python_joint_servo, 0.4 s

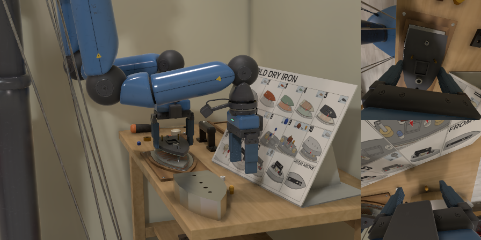R joints 14 -1 102 0 -101 -14, 421 -300 872, 0 0 -100, 0 -100 0, 94. L joints -45 -4 103 0 -99 -45, 317 -19 864, 0 0 -100, 100 0 0, 87. Torso joints 772. Base. Camera -77 -1615 1296, 25 94 -22, 97 -26 -3
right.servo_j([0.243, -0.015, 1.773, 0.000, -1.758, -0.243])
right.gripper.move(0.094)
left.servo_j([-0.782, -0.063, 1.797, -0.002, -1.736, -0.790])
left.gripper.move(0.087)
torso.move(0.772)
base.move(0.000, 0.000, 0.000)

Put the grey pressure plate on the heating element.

right.servo_j([0.243, -0.016, 1.774, 0.000, -1.758, -0.243])
left.servo_j([-0.783, -0.065, 1.730, -0.002, -1.666, -0.789])
left.gripper.move(0.077)
